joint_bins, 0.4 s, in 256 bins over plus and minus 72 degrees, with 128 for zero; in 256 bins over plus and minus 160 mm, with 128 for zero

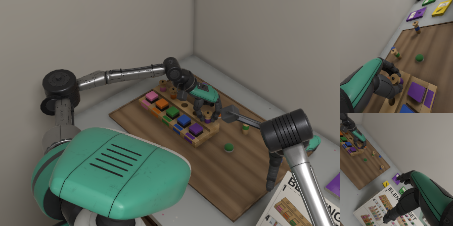R joints 144 49 -73 108 -73 96 -138, 418 -112 360, 0 -1 -100, 91 42 0, 96, tips 15 -12 123, 21 106 124, 4 106 125, -13 107 122, -28 104 102. L joints 126 75 -110 98 103 -51 -9, 584 321 65, 1 -5 -100, -87 50 -3, 16, tips 15 -31 124, 24 -63 125, 6 -61 125, -10 -43 56, -22 -42 51. Torso joints 142. Base. Camera -60 -443 1009, 40 61 -68, 83 -56 -2

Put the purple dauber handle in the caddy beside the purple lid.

128 128 128 128 128 128 128 255 128 128 128 128 128 128 128 128 128 128 128 128 128 128 128 129 128 129 128 128 126 128 73 128 135 129 128 122 129 128 120 129 128 128 128 128 129 129 128 128 128 128
